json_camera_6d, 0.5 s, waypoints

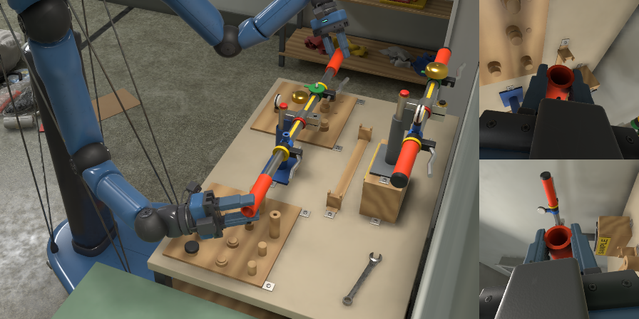R 25 102 1314, 97 -18 -17, 25 80 54, 32. L 289 -300 1797, 32 94 14, 80 -19 -57, 31. Base. Camera 1088, -1 -77 -64
{"right": {"position": [0.025, 0.102, 1.314], "rotation": [-0.036, 0.567, -0.823, 0.248, 0.803, 0.542], "gripper": 0.032}, "left": {"position": [0.289, -0.300, 1.797], "rotation": [0.506, -0.293, 0.811, 0.802, -0.188, -0.568], "gripper": 0.031}, "base": [0.000, 0.000, 0.000]}

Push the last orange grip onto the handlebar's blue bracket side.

{"right": {"position": [0.045, 0.065, 1.358], "rotation": [-0.073, 0.564, -0.823, 0.247, 0.809, 0.533], "gripper": 0.000}, "left": {"position": [0.268, -0.264, 1.753], "rotation": [0.534, -0.282, 0.797, 0.790, -0.170, -0.589], "gripper": 0.000}, "base": [0.000, 0.000, 0.000]}
